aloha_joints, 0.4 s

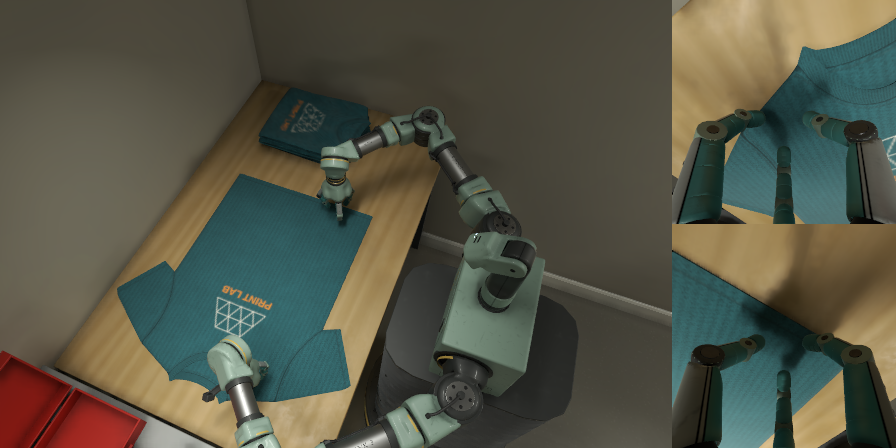R joints 101 50 -105 97 -114 99 16, 511 -299 41, -1 0 -100, -100 1 1, 50, tips 0 -33 147, 28 16 146, -28 16 146. L joints 94 50 -94 95 -122 107 11, 521 303 41, 0 0 -100, 100 0 0, 50, tips 0 33 146, 29 -16 147, -29 -16 147. Torso joints 266. Base. Camera 166 503 1297, 22 -50 -84, -93 -37 -3
[1.641, 0.874, -1.648, 1.654, -2.122, 1.864, 0.189, 0.35, 0.000, 0.033, 0.146, 0.029, -0.016, 0.147, -0.029, -0.016, 0.147, 1.763, 0.871, -1.833, 1.699, -1.994, 1.735, 0.278, 0.35, 0.000, -0.033, 0.147, 0.028, 0.016, 0.146, -0.028, 0.016, 0.146, 0.266, 0.000, 0.000, 0.000]

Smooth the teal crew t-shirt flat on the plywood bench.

[1.600, 0.875, -1.646, 1.654, -2.133, 1.824, 0.209, 0.35, 0.000, 0.033, 0.146, 0.029, -0.017, 0.147, -0.029, -0.016, 0.147, 1.722, 0.872, -1.832, 1.701, -2.009, 1.696, 0.300, 0.35, 0.000, -0.033, 0.146, 0.029, 0.016, 0.146, -0.029, 0.016, 0.146, 0.266, 0.000, 0.000, 0.000]
